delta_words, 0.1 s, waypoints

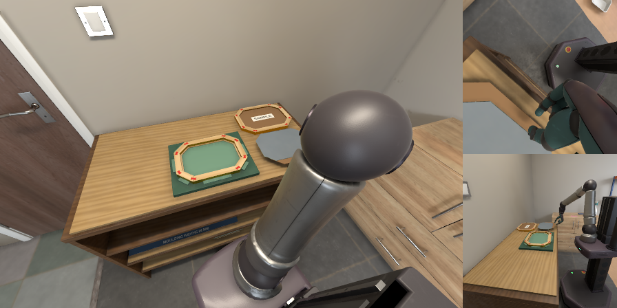R 292 523 467, -29 70 65, 28 72 -64, 8, tips 15 30 124, 16 63 125, 7 43 68, -10 40 61, -22 40 56. Base. Camera 602, 0 73 68, 100 0 0

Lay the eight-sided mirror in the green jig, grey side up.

R left 16 up 11 away 9 ccw 24 close 1t500501499i500499500m500499503r500500502l501500501 B500501500
